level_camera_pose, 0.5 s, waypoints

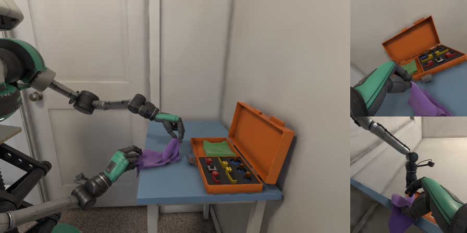R -139 393 666, 66 28 70, 19 -96 20, 34, tips 15 20 125, 23 69 126, 6 69 126, -10 40 66, -21 39 59. L 24 334 717, 37 92 -15, -92 34 -17, 0, tips 15 -42 125, 24 -51 126, 6 -48 126, -10 -43 56, -22 -42 51. Base. Camera 1175, 1 31 95, 100 -3 0
R465598416566528570519404520034t500500500i500500500m500500500r500500500l500500500 L506584429537592485408534483000t500500500i500500500m500500500r500500500l500500500 B500500500

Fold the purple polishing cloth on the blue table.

R465598416566528570519404520015t500509500i500489500m500488500 L506584429537591485408535483000t501486495i498507498m499506497l501501501
